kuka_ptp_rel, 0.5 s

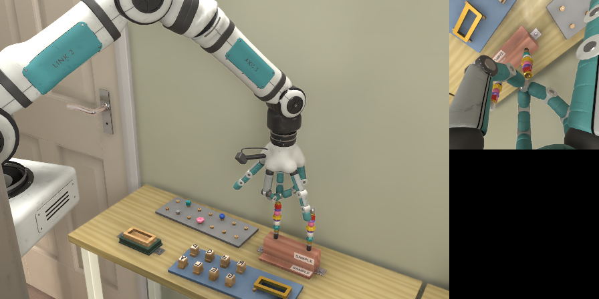R joints 47 49 85 0 46 -22, 481 -445 175, 0 0 -100, 91 -42 0, 10, tips 0 -12 133, 104 -34 137, 8 10 133, -8 11 133, -97 -31 140. Torso joints 814. Base. Camera -585 -613 832, 86 25 -44, 28 -96 0

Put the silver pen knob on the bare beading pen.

PTP_REL {A1 -0.09, A2 -0.05, A3 0.19, A4 0.00, A5 -0.12, A6 0.09}
GRIP(0.0)
